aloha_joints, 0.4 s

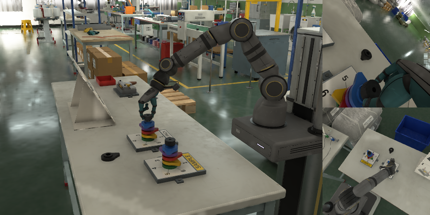R joints 31 27 9 98 34 28 -59, 546 -141 116, -1 0 -100, 99 15 -1, 17, tips 11 17 104, 13 57 105, 5 38 53. Torso joints 512. Base. Camera 942 1053 585, -34 -88 -32, -93 36 0
[0.542, 0.463, 0.154, 1.717, 0.594, 0.489, -1.038, 0.22, 0.011, 0.017, 0.104, 0.013, 0.057, 0.105, 0.005, 0.038, 0.053, 0.512, 0.000, 0.000, 0.000]

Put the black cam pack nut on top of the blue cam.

[-0.329, 0.486, -0.675, 1.812, 0.190, 0.337, 0.253, 0.03, 0.015, 0.037, 0.100, 0.015, 0.039, 0.099, 0.005, 0.038, 0.053, 0.512, 0.000, 0.000, 0.000]
